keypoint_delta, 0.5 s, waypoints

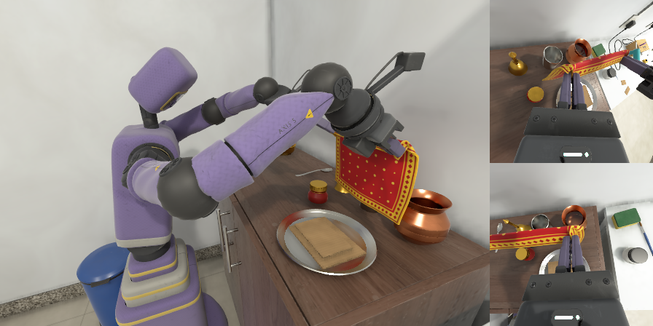R 241 133 353, 76 60 25, 31 1 -95, 2. L 192 132 512, 80 50 -33, -17 -33 -93, 2. Camera 350, -2 37 93, 100 7 0

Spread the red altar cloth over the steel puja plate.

R487561478484524489481524498 L485564477486522500482521491
